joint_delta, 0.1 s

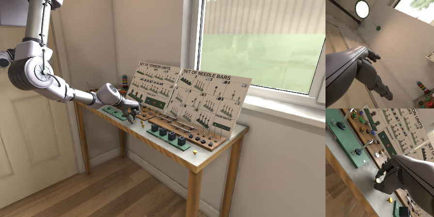R joints -35 13 99 -32 -25 36, 281 -391 20, 11 -29 -95, 99 -7 13, 4, tips 15 33 125, 22 59 126, 5 43 71, -11 40 64, -27 37 58. L joints -57 15 135 0 28 0, 289 257 339, 92 -15 -37, -34 20 -92, 96, tips 15 12 123, 26 -105 124, 5 -106 125, -16 -106 122, -40 -102 103. Torso joints 662. Base. Camera -482 -909 434, 85 39 -35, 42 -91 1

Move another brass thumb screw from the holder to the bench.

R500500499499500501498t500501500i500498499m500500500r500500500l500500499 Li500500500m500500500 B500500500
